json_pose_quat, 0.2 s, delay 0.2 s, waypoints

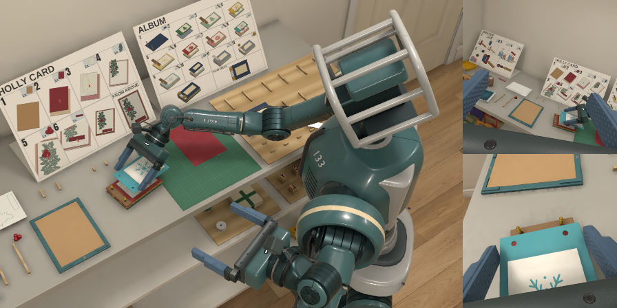R 642 -53 881, 41 69 -60, 86 -51 0, 94. L 272 359 1326, 93 -35 -7, -35 -94 1, 110. Base. Camera 100 991 2287, 15 -64 -75, -97 -24 1
{"right": {"position": [0.642, -0.053, 0.881], "rotation": [0.221, -0.776, -0.445, -0.389], "gripper": 0.094}, "left": {"position": [0.272, 0.359, 1.326], "rotation": [0.126, 0.721, -0.126, 0.670], "gripper": 0.110}, "base": [0.000, 0.000, 0.000]}

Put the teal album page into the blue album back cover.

{"right": {"position": [0.645, -0.049, 0.880], "gripper": 0.084}}
